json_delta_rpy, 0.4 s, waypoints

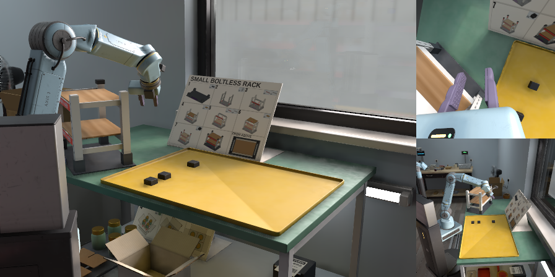R 439 -363 201, 55 -14 -82, -27 -96 -2, 37. Base. Camera -1157 -288 492, 95 -16 -26, -17 -99 0

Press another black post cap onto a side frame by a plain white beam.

{"arm": {"position": {"x": -107.6, "y": -71.9, "z": -87.2}, "rotation": {"roll": -0.3, "pitch": 0.2, "yaw": -18.7}}}
